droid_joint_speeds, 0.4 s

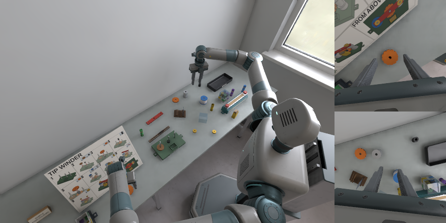R joints 102 80 -96 97 -87 96 -109, 512 -583 168, 0 1 -100, -80 -60 -1, 46. L joints 102 38 -121 90 -79 67 -10, 661 270 44, 0 0 -100, -85 -53 0, 82. Torso joints 657. Base. Camera 337 460 1077, 24 -59 -77, -93 -36 -1

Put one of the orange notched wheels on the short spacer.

[-0.05, 0.05, 0.08, -0.46, -0.06, 0.04, -0.39, 0.64, 0.00, 0.00, 0.00, 0.00, 0.00, 0.00, 0.00, 0.36, 0.000, 0.000, 0.000, 0.000]
